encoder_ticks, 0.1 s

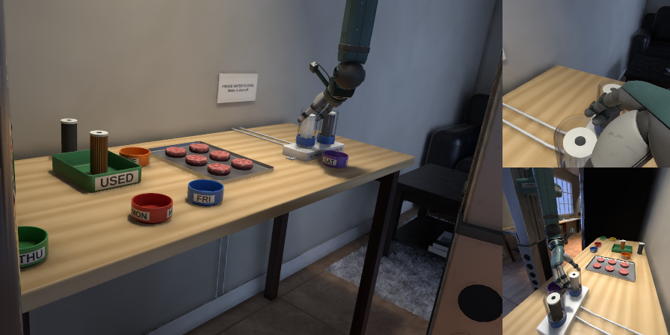R joints 55 87 92 -51 54, 410 -441 123, 63 -6 -77, -9 -100 0, 89, tips 16 -5 124, 21 100 125, 4 98 125. Torso joints 965. Camera -28 836 361, 41 -86 -30, -88 -46 11
2677,3038,3097,1466,2659,89,16,-5,124,21,100,125,4,98,125,965

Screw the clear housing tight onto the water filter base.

2677,3037,3097,1469,2655,88,15,-4,125,21,99,126,4,98,125,965
